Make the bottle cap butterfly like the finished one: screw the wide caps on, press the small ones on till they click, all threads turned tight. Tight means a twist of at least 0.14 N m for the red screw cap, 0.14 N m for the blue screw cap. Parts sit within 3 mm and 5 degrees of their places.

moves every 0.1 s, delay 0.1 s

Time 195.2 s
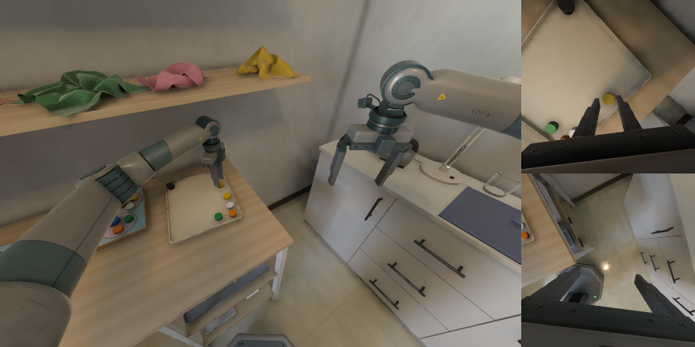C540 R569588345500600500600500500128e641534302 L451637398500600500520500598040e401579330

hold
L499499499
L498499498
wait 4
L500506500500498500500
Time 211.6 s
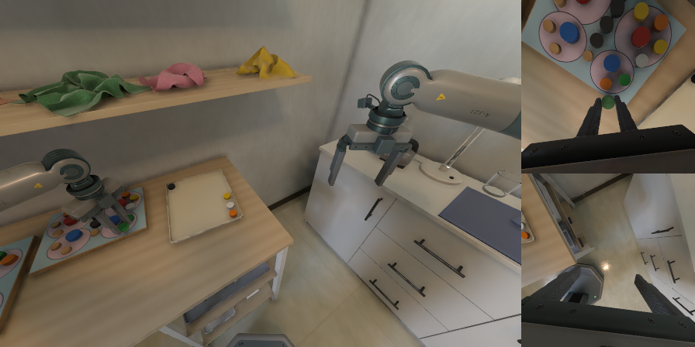C540 R569588346500600500600500500128e641534303 L379632334500600500525500597031e338564262

L435499482500488500500
L435499483500488501500
L435499483500488501500
L436498483500488501500
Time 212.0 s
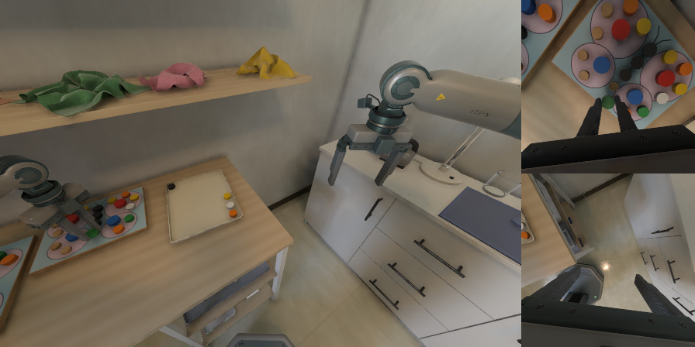C540 R569588346500600500600500500128e642534303 L356632328501600499511501599031e335557247

L440498484500487501500
L447499485501488501500
L458501488501490501500
L469503491500492501500
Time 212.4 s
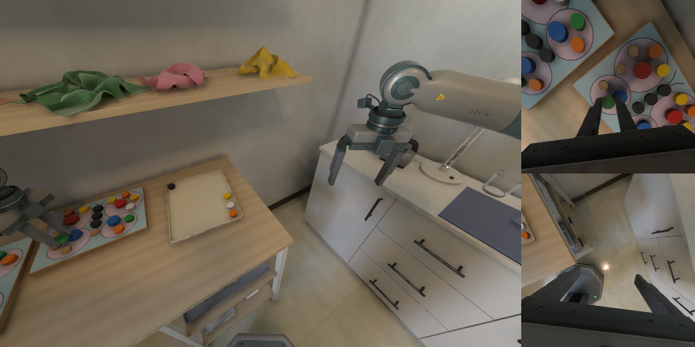C540 R569588346500600500600500500128e642534303 L336632323500600500496500600031e334552239

L482503495
L491502497500497500500
L497500499
hold
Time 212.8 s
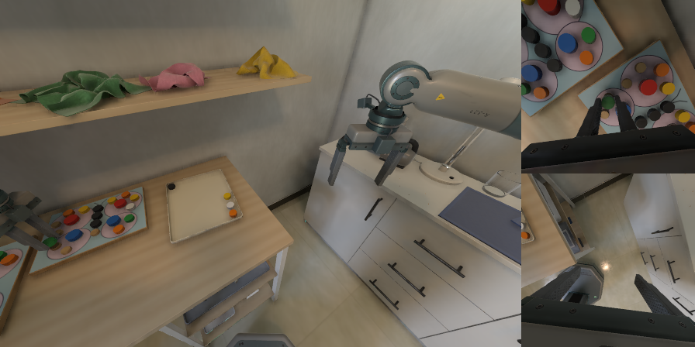C540 R569588346500600500600500500128e642534303 L329634321500600499490501600031e334551237

hold
L501499499
hold
L501500499
L501504500
L502509500
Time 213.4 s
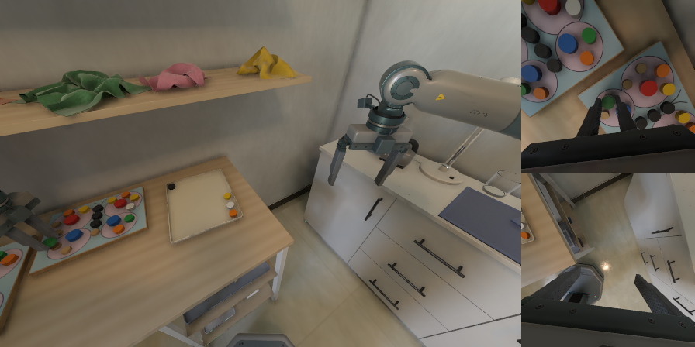C540 R569588346500600500600500500128e642534303 L329634321500600500490500599031e334551237

L502514500
L502515499
L501511499
L501506499
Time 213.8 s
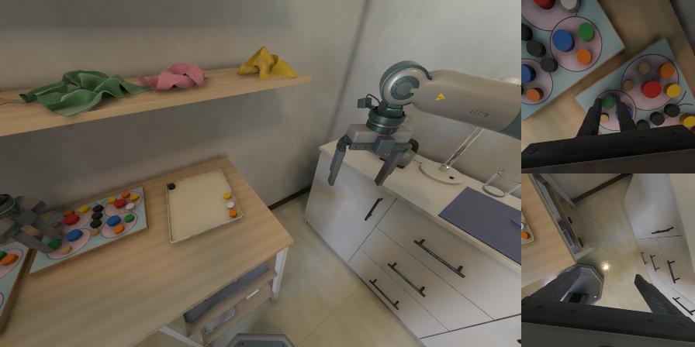C540 R569588346500600500600500500128e642534303 L329639321500600500490500599031e334552238

hold
L501502499500500501510
L500502499500500500505
hold
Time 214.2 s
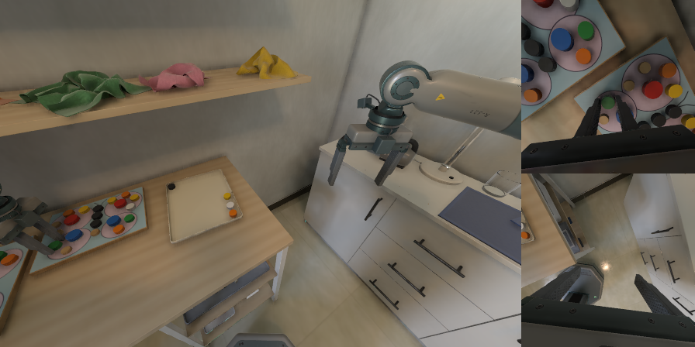C540 R569588346500600500600500500128e641534303 L329640321500600500490500599040e334552238

L500499499500500500500
L501496499
L501487499
L501479499
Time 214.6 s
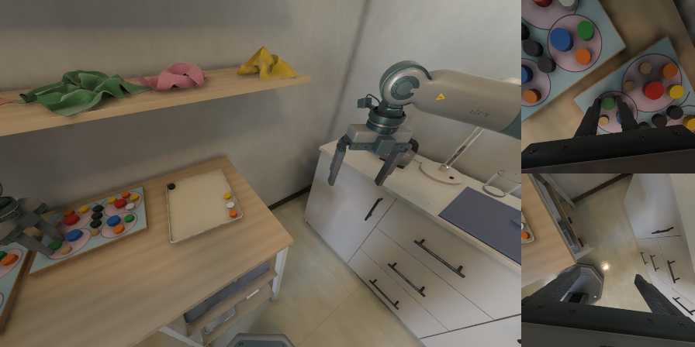C540 R569588346500600500600500500128e642534303 L329640321500600500490500600036e334552238

L501481499
hold
hold
hold
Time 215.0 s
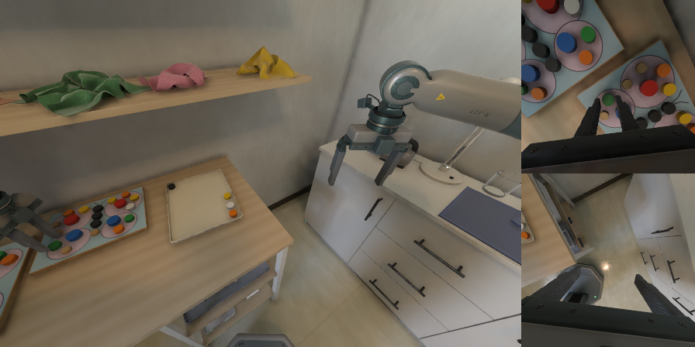C540 R569588346500600500600500500128e641534303 L329635321500600500490500599036e334551237

L501500499500500500478
hold
L501499499
hold
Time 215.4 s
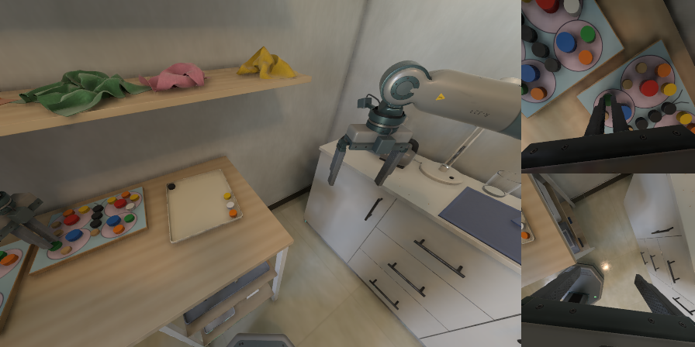C540 R569588346500600500600500500128e642534303 L329635321500600500490500599014e334551237

hold
L501501499
L501505499
L501513499
L501518499
L501515500
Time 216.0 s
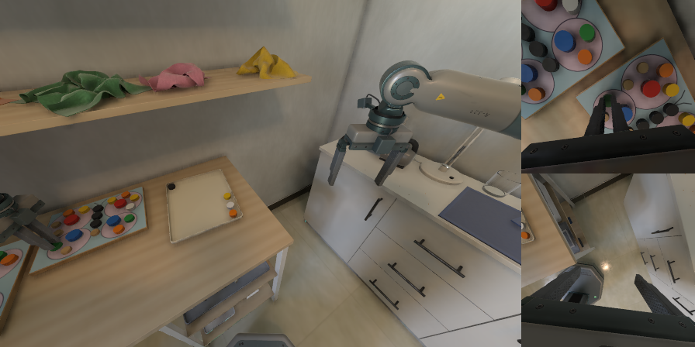C540 R569588346500600500600500500128e641534303 L329637321500600500490500599014e334551238

L501515499
hold
hold
hold
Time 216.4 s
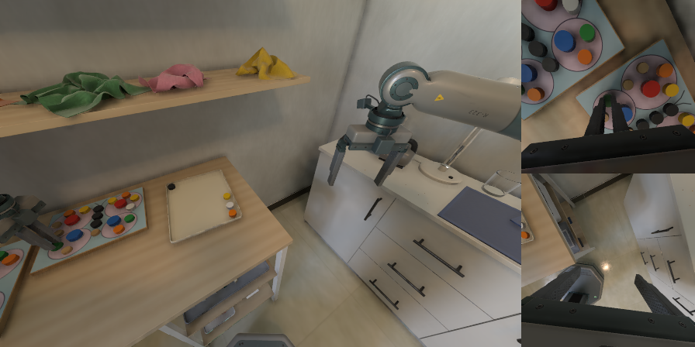C540 R569588346500600500600500500128e640534304 L328637322499600501490499599014e333552239

L501505499
L502495500
L509487503
L519480507
L533482512500499500500
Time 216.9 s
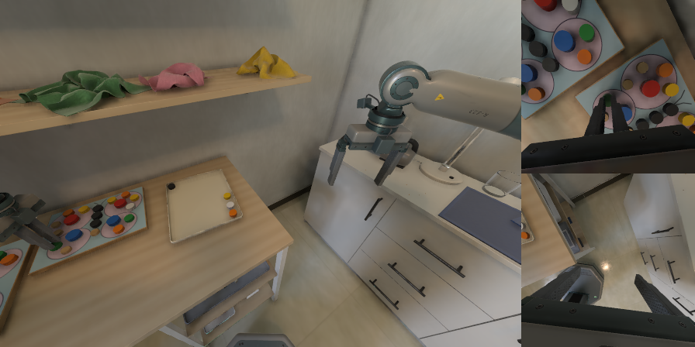C540 R569588346500600500600500500128e642534303 L330636321500600500490500600014e334551238

L544489517500498500526
L553496522
L558499525500498500500
L562499526e505518538
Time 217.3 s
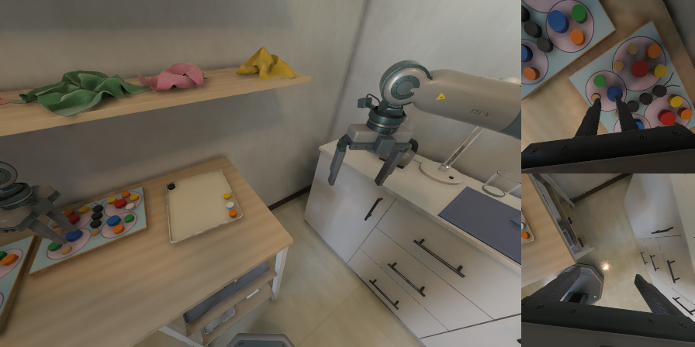C540 R569588346500600500600500500128e641534303 L340632326500600500489500599034e334554243

L563499526500498500500e507516541
L564498526e510517545
L563498527500498500500
L563499526
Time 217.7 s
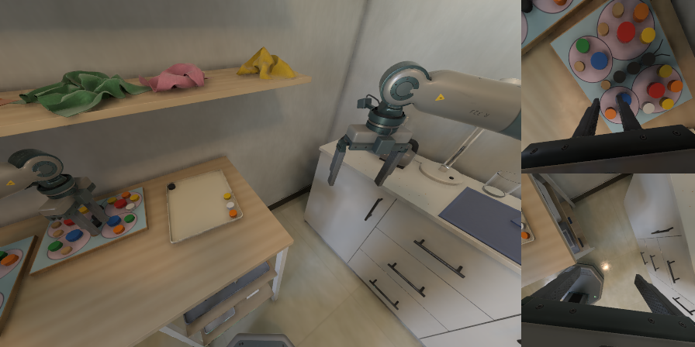C540 R569588346500600500600500500128e641534303 L364632337500600500486500599040e336561256

L563499527
L563499526501499499500
L563499526501498499500
L563499526
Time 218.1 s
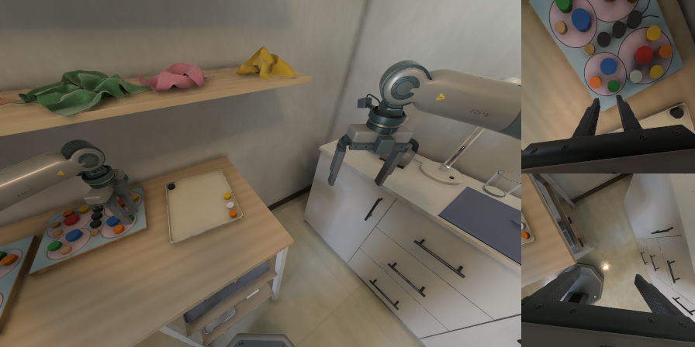C540 R569588346500600500600500500128e641534303 L385632346500600499485501599040e342567274

L563499527500498500500
L563499527
L563499526500498500500
L563499526e541509550
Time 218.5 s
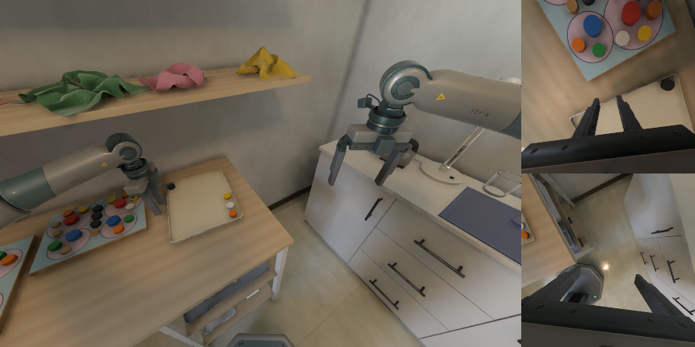C540 R569588345500600500600500500128e641534303 L407632356500600499483501598040e353573292

L563499526
L562499526501499500500
L563499526501498500500
L563499526
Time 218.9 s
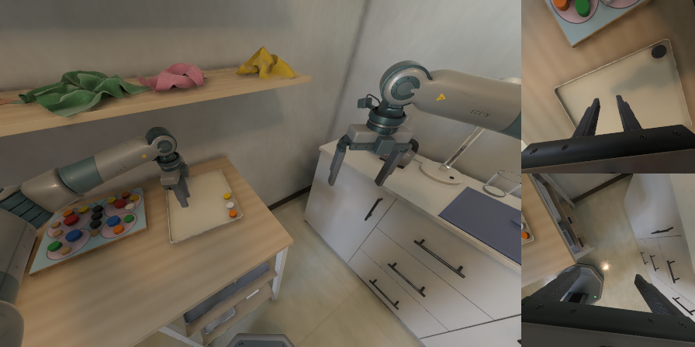C540 R569588345500600500600500500128e641534302 L429632365500600499481501598040e367576309

L562500526500498500500
L557504524
L551510521501498500500
L540513516
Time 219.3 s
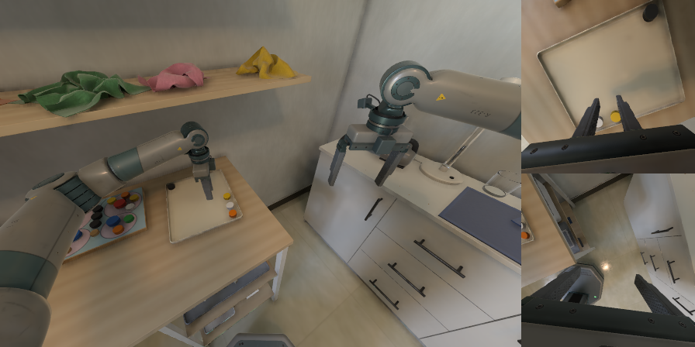C540 R569588345500600500600500500128e641534302 L450632375499600499479501598040e385578323

L529512512501499499500
L518508507
L510504504
hold
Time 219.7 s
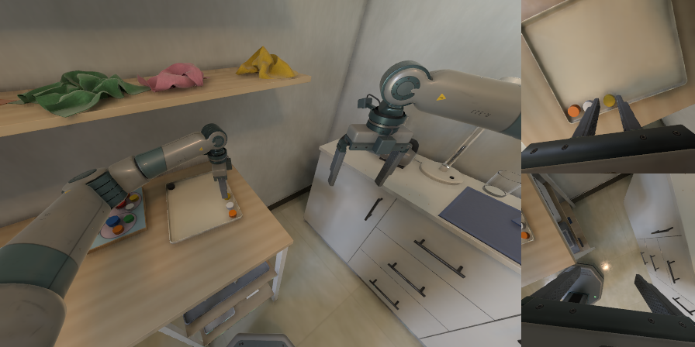C540 R569588345500600500600500500128e641534302 L461637380500600499477501597040e395580328

hold
hold
L498506499
L498513498
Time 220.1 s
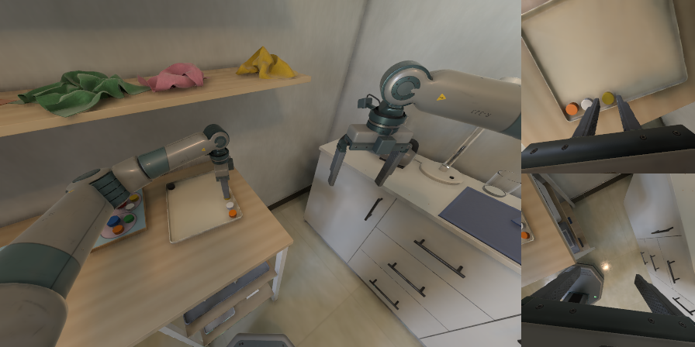C540 R569588345500600500600500500128e641534302 L463637381500600499478501597040e396580328

L498516498
L498513498
L499508499
hold
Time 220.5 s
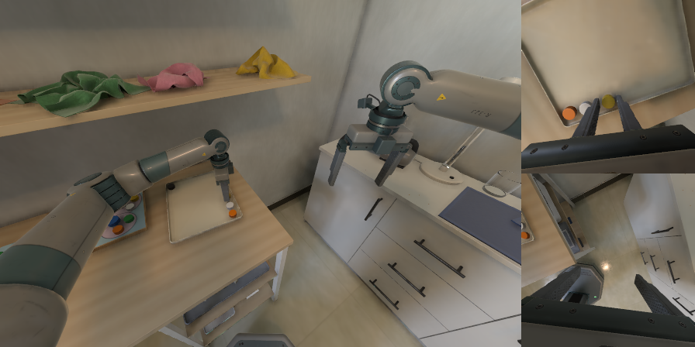C540 R569588345500600500600500500128e641534302 L462642380500600499478501597040e396583327

hold
hold
L500499499500500500460
hold
hold
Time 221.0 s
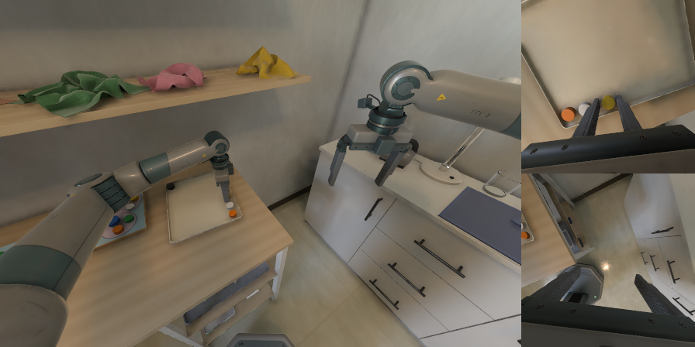C540 R569588345500600500600500500128e641534302 L462643380500600499478501597035e396583327

hold
L499494499
L499484499
L495476498500499500500
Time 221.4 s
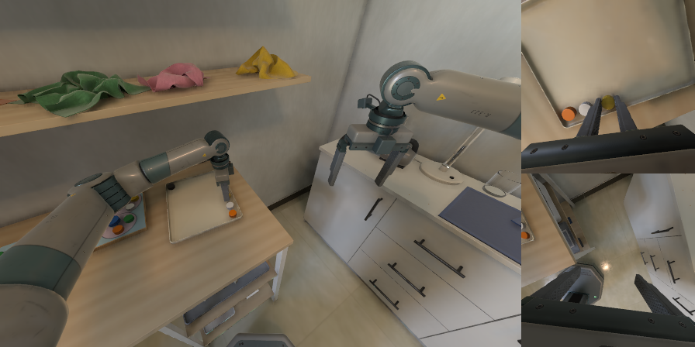C540 R569588345500600500600500500128e641534302 L462642380500600499478501597030e396583327

L487472496500498500500
L474476493500496500500
L460482490500494500500
L449489487500493500500
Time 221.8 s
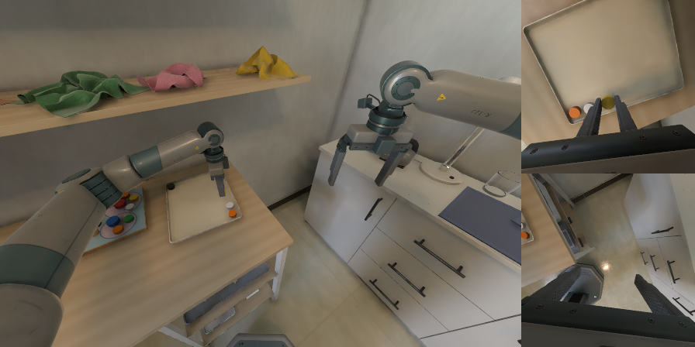C540 R569588345500600500600500500128e641534302 L457634379500600500475500597030e392579327

L441494484500493500500
L436498482500493500500
L434499482500493500500
L434499482499493500500
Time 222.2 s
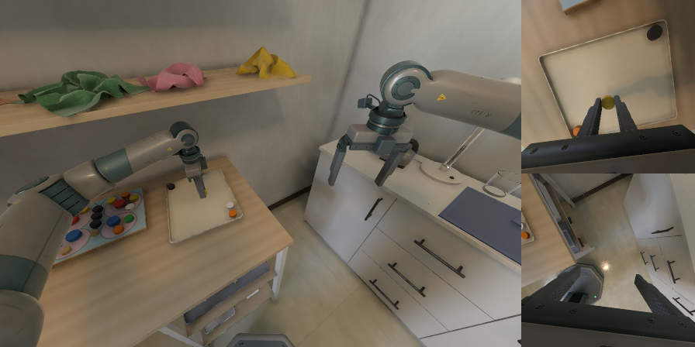C540 R569588345500600500600500500128e641534302 L440632375500600500467500595030e377577318

L435499483499493500500
L435499483499493500500
L434499483500493501500
L434499482500493501500
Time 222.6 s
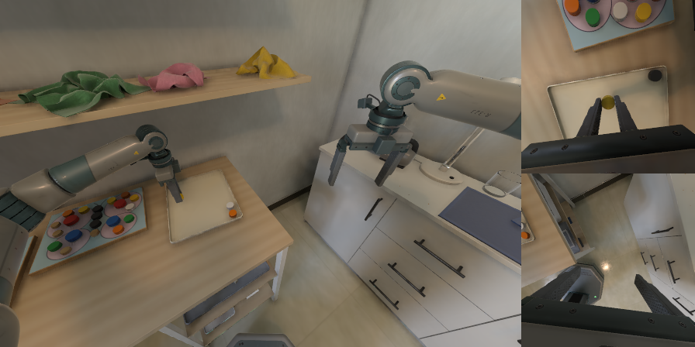C540 R569588345500600500600500500128e641534302 L417632369501600500460501591030e362575304

L434499482500493501500
L435499482500493500500
L435499483500493500500
L435499483500493500500
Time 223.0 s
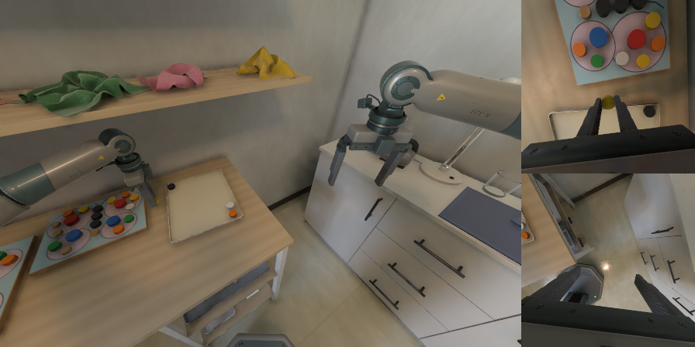C540 R569588345500600500600500500128e641534302 L392632362500600500451501587030e351572290

L435499483500493501500
L435499482500493501500
L435498483500493501500
L435499483500493500500
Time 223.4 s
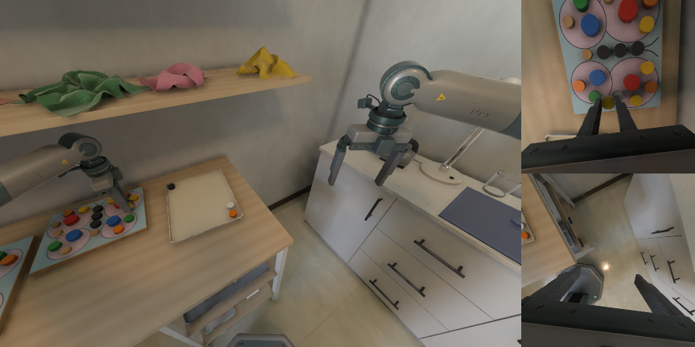C540 R569588345500600500600500500128e642534303 L369632356500600499444501583030e344569277

L435499482500493500500
L435499482501493500500
L435499483501493501500
L435499483500493501500
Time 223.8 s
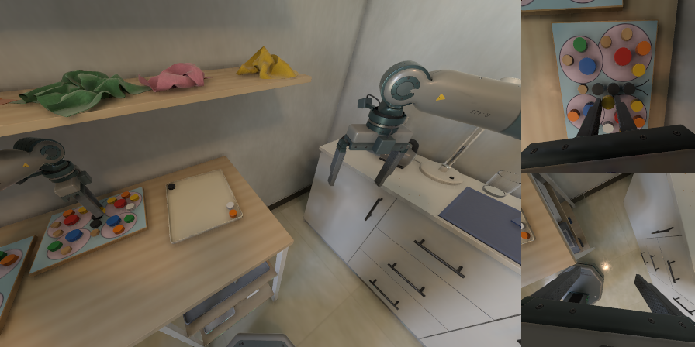C540 R569588345500600500600500500128e642534303 L346632350501600500437501578030e339565266

L436498483500493501500
L439498483500493501500
L443498484500493501500
L452500486500494501500
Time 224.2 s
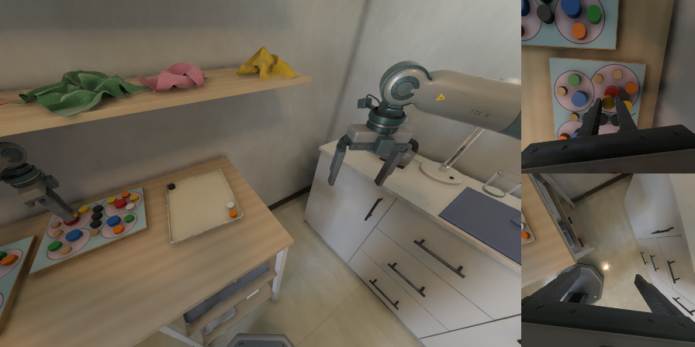C540 R569588346500600500600500500128e642534303 L324632344501600500431501572030e338563261

L463502490500495501500
L476503493
L487502496500498501500
L495501498
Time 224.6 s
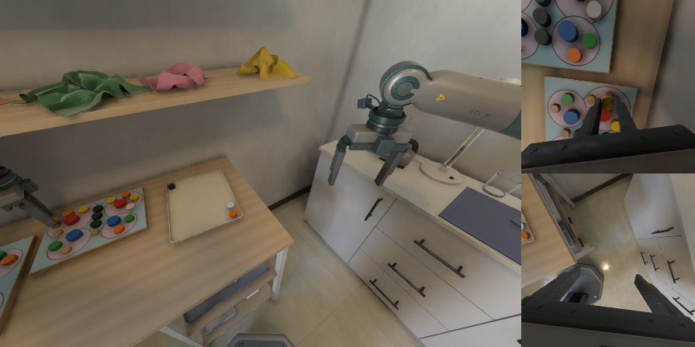C540 R569588346500600500600500500128e642534303 L312633341501600499427501568030e338563260

hold
L500499499
hold
hold
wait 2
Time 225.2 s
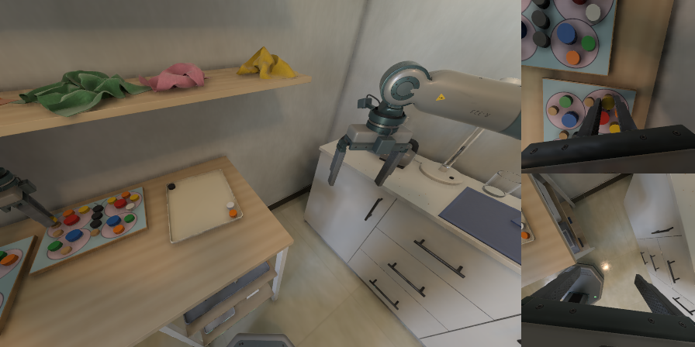C540 R569588346500600500600500500128e642534303 L310634341500600499427501568030e338563260

L503498500
hold
hold
L501498499
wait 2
L500504499
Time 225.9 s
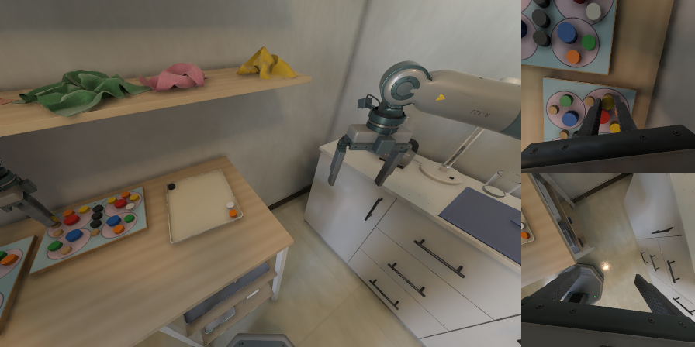C540 R569588346500600500600500500128e642534303 L311634341500600499427501568030e338563260

L500510499
L500515499
L500514499
L501510499
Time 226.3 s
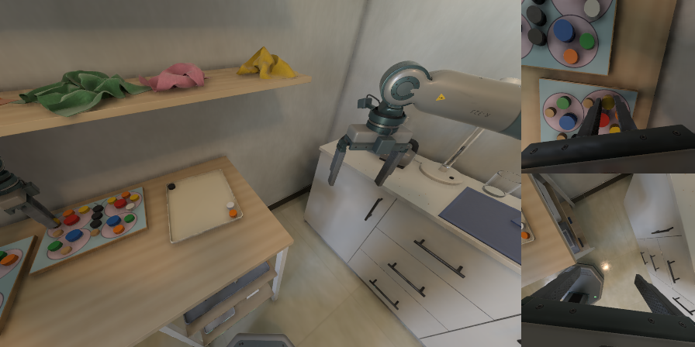C540 R569588346500600500600500500128e642534303 L311637341500600499427501568030e338564261

L501506499
hold
L501501499500500500510
L501501499500500500506
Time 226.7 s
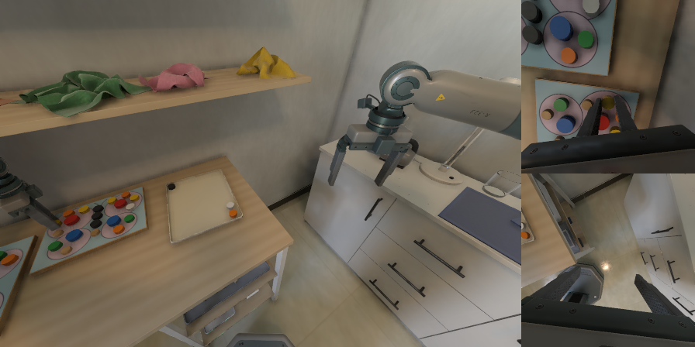C540 R569588346500600500600500500128e641534303 L310639341500600500427500568030e338565261

hold
hold
L501496498
L501488498
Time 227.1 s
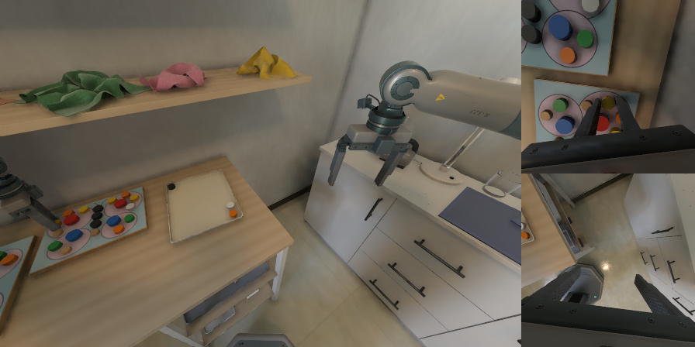C540 R569588346500600500600500500128e642534303 L311640341500600499427500568036e338565261

L501480499
L501481500
L502489500
hold
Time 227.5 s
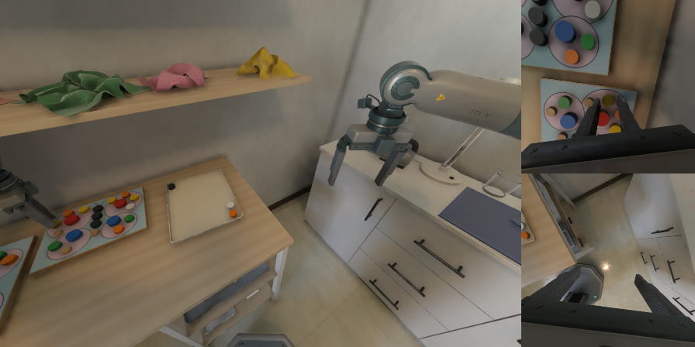C540 R569588346500600500600500500128e642534303 L311635341500600500426500568036e338563260

hold
L501499500500500500478
hold
hold
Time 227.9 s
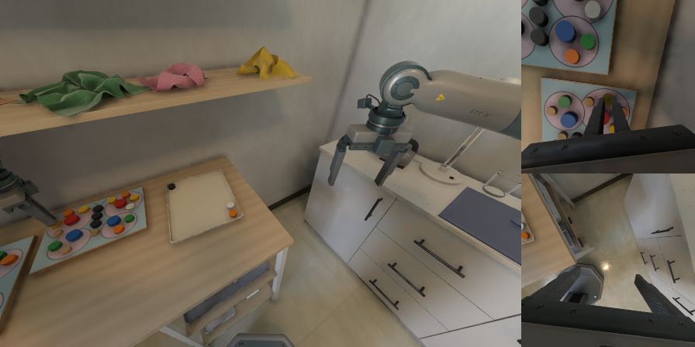C540 R569588346500600500600500500128e642534303 L311635341500600500426500568014e338563261

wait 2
L501501499
L501505499
L501513498
L501517499
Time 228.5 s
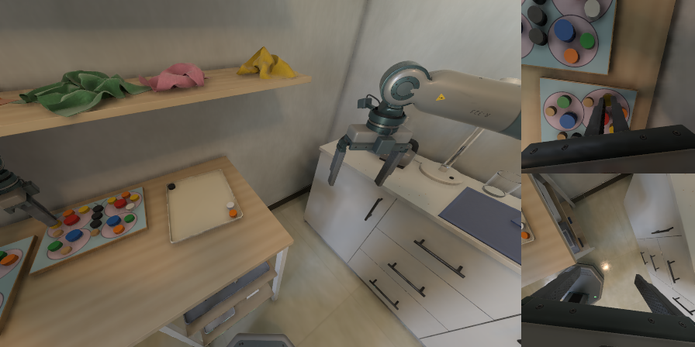C540 R569588346500600500600500500128e642534303 L311636341500600500426500568014e338564261

L501515499
hold
hold
hold
